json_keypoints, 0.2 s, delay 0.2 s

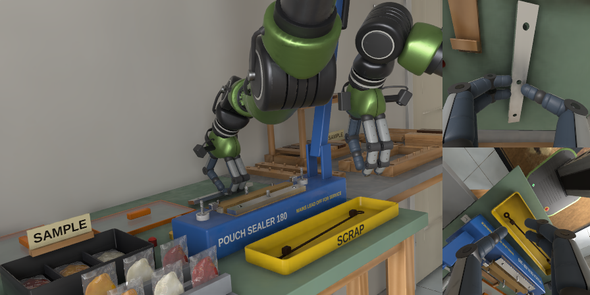R 333 -146 102, 0 0 -100, -87 50 0, 28, tips 0 -23 145, 12 22 146, -12 22 146. L 670 -97 10, 4 0 -100, 100 0 4, 13, tips 0 16 128, 12 -14 130, -12 -14 130. Base. Camera -113 570 292, 75 -64 -17, -66 -75 -9
{"right": {"points": [333.1, -145.9, 222.3, 354.1, -157.8, 102.3, 312.4, -133.8, 102.2], "thumb": [0.0, -23.3, 145.1], "index": [11.5, 22.0, 146.4], "middle": [-11.5, 21.9, 146.3]}, "left": {"points": [665.0, -97.4, 130.4, 686.5, -97.3, 11.2, 653.8, -97.4, 9.8], "thumb": [0.0, 15.5, 127.9], "index": [11.5, -14.3, 130.2], "middle": [-11.5, -14.3, 130.2]}, "base": [0.0, 0.0, 0.000]}

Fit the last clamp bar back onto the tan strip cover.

{"right": {"points": [333.3, -145.8, 222.1, 354.5, -157.9, 102.1, 312.3, -133.6, 102.1], "thumb": [0.0, -23.6, 145.2], "index": [11.5, 22.4, 146.5], "middle": [-11.5, 22.3, 146.4]}, "left": {"points": [664.8, -97.0, 147.6, 679.9, -96.9, 28.2, 659.9, -97.0, 27.3], "thumb": [0.0, 1.5, 118.9], "index": [11.5, -3.1, 124.3], "middle": [-11.5, -3.2, 124.3]}, "base": [0.2, 0.2, 0.000]}
